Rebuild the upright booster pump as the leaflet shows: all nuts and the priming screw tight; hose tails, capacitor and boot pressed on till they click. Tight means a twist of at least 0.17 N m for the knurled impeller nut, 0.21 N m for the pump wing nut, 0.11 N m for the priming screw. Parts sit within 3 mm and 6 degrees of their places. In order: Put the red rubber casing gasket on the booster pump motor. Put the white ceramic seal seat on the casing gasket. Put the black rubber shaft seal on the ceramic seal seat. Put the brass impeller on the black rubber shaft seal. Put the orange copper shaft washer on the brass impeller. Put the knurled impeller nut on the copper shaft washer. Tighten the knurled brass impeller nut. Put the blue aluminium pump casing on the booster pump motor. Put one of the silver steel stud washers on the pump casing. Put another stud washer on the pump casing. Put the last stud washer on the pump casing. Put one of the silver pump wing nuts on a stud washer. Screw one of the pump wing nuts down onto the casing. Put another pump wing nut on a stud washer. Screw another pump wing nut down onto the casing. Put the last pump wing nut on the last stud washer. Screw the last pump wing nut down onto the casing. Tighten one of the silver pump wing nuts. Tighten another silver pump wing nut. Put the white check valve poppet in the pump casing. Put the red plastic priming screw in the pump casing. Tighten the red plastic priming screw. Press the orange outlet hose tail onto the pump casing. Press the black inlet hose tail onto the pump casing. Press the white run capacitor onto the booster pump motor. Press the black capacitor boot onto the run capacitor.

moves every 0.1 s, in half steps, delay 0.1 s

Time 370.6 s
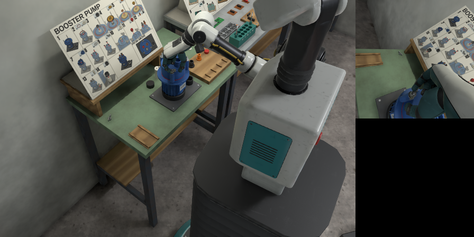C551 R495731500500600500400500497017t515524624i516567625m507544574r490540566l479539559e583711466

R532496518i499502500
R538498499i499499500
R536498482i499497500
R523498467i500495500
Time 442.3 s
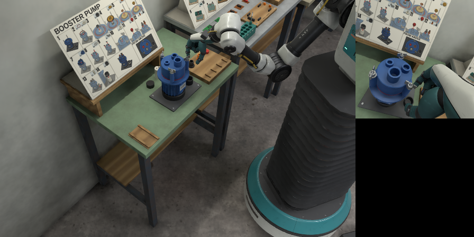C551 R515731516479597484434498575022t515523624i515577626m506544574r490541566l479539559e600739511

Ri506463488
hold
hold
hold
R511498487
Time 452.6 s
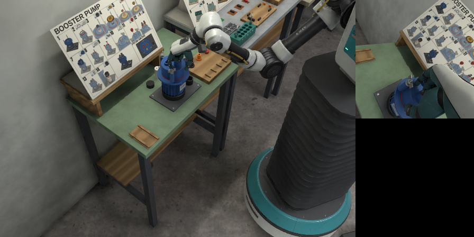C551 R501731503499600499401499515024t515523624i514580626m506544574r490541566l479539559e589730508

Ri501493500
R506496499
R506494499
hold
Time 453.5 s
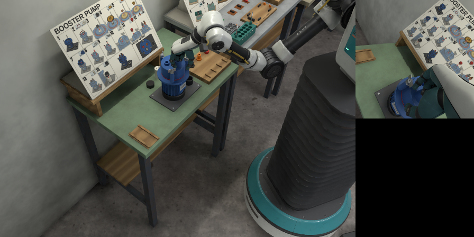C551 R502728503499600499401499515019t515523624i515571625m506544574r490541566l479539559e589730507

R490474476502472500500
R487494470502464500500
R487514472502464500500i500501500
R491528481500476500500
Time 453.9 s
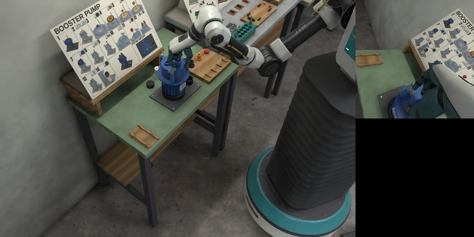C551 R500725498500600500400500497019t515523624i515570625m506544574r490541566l479539559e585726507

R498536490500488500500
R501524496
R503510497
hold
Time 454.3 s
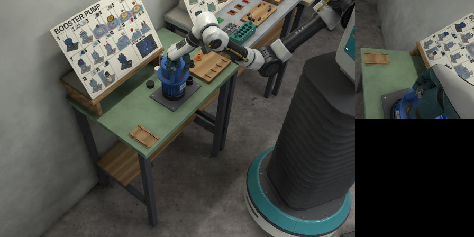C551 R499731497500600500401500488019t515523624i515571625m506544574r490541566l479539559e587728508

hold
R502496500
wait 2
R500498502
R499498502
hold
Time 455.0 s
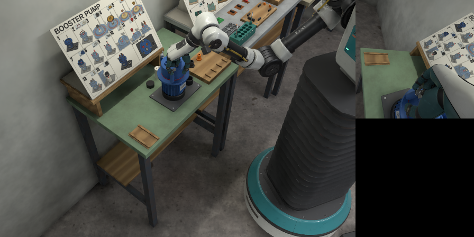C551 R499731497500600500401500488019t515523624i515571625m506544574r490541566l479539559e587728508

hold
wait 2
R500496500
R497494503500502500500
R493494506
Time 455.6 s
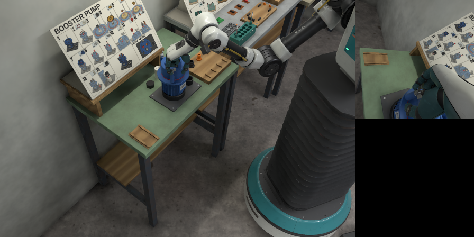C551 R498731497500600500401500489019t515523624i515571625m506544574r490541566l479539559e587728509

R492494508
R492496508
R494496510
R495496512i499502501
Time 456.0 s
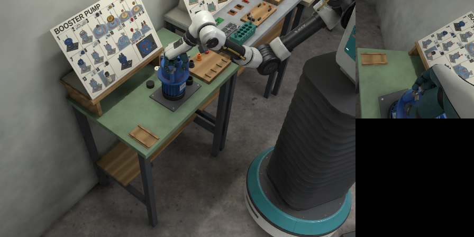C551 R496731498500600500401500489018t515523624i516568625m506544574r490541566l479539559e585727510

R495496515
R498496519i498505501
R502496501500500500500i497506501
Ri497507501
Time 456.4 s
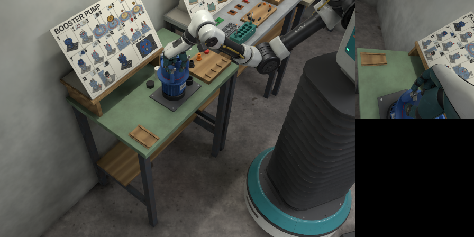C551 R496731499500600499401500488017t515523624i517566625m506544574r490541566l479539559e585727511

R501498498i496507501
hold
Ri497507500
hold
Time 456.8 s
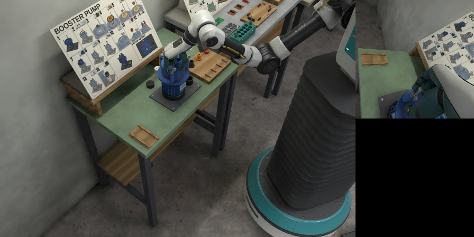C551 R496731498500600499401500488018t515523624i515568626m506544574r490541566l479539559e585727511

Ri497507500
R499496506i497508501
R498496511
R497496515
R498496519i498509500
R499496521
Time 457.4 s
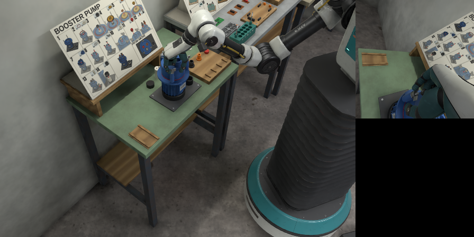C551 R496731499500600499401500487018t515523624i515568625m506544574r490541566l479539559e585727511

R500496525
R498496527i496510501
R500496527i495510501
R500496527
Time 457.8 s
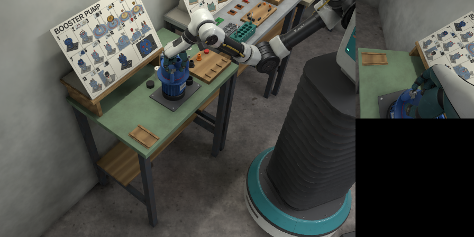C551 R496731500501600498401500486018t515523624i517570625m506544574r490541566l479539559e585727513

hold
Ri494509500
hold
hold
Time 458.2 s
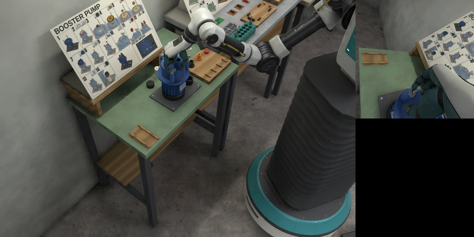C551 R496731500501600498401500486019t515523624i517571626m506544574r490541566l479539559e585727514

Ri493508500
R499498523
R502498526
R503498530i492507500
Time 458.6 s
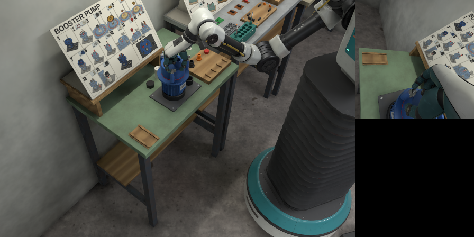C551 R496731500500600498401500486019t515523624i517571626m506544574r490541566l479539559e585727514

R503498530
Ri492504499
Ri492502499
Ri492501499
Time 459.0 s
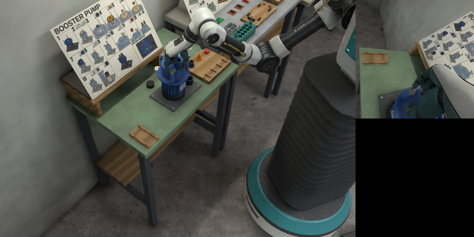C551 R497731501500600498401500485021t515523624i516575626m506544574r490541566l479539559e585728515

Ri492500499
Ri492499499
hold
Ri493498499
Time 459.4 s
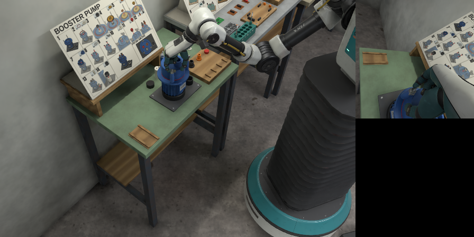C551 R497731501500600498401500485021t515523624i515574626m506544574r490541566l479539559e585728515

Ri494497499
hold
R505498530i494496499
hold
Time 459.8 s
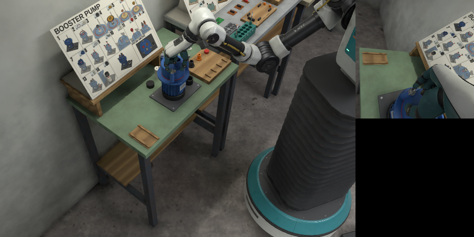C551 R497731501500600498401500485021t515523624i514574626m506544574r490541566l479539559e585728515

Ri495495498
Ri495493498
Ri495492498
Ri496491498
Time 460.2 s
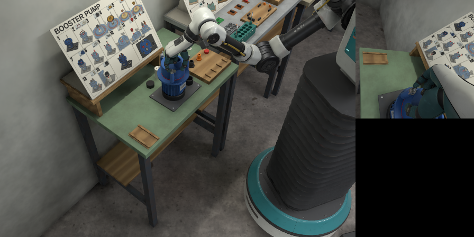C551 R497731501500600497401500485021t515523624i514575626m506544574r490541566l479539559e585728516

Ri496490498
hold
Ri497489498
R500498527i497488497
Ri497487497
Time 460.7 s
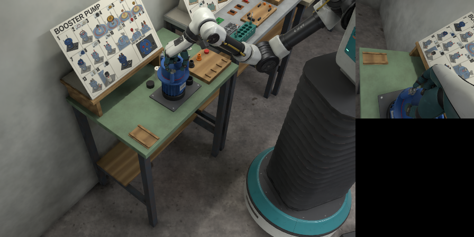C551 R497731501500600498401500485021t515523624i514575626m506544574r490541566l479539559e585728516

hold
R505496528i497487497
hold
Ri498486497
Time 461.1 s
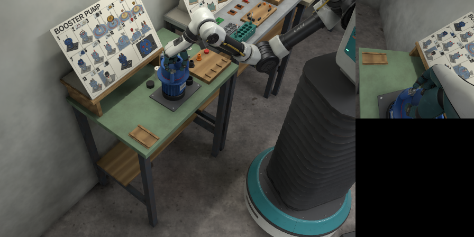C551 R496731501500600498401500485020t515523624i514573625m506544574r490541566l479539559e585728515

hold
hold
Ri499485497
R504496526
Ri499484497
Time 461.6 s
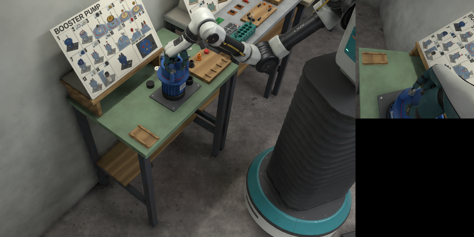C551 R496731501500600498401500485020t515523624i514573625m506544574r490541566l479539559e585728516

R506498527
Ri499484497
hold
Ri499483496
